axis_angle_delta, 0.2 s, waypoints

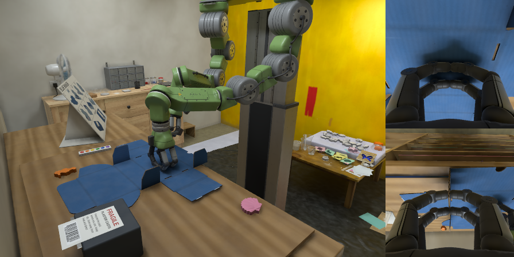R 447 -89 66, 37 1 -93, -3 100 0, 0, tips 18 -7 130, 18 7 131, -18 6 131, -18 -8 131. L 548 49 8, 2 0 -100, -2 100 0, 0, tips 18 7 126, 18 -5 126, -18 -6 127, -18 7 127. Base. Camera 946 735 442, -58 -74 -34, -78 62 -2

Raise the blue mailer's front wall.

right position: 1.6 0.0 0.6; rotation: -0.09 1.00 0.00 3.8; thumb: 0.0 1.4 -1.1; index: 0.0 -2.5 -1.9; middle: 0.0 -2.5 -2.1; ring: 0.0 2.6 -2.0
left position: -0.4 0.1 -1.6; rotation: 0.13 0.98 0.14 1.0; thumb: 0.0 0.0 0.3; index: 0.0 -0.1 0.2; middle: 0.0 0.1 0.2; ring: 0.0 -0.2 0.1
base: 0.0 0.0 0.0
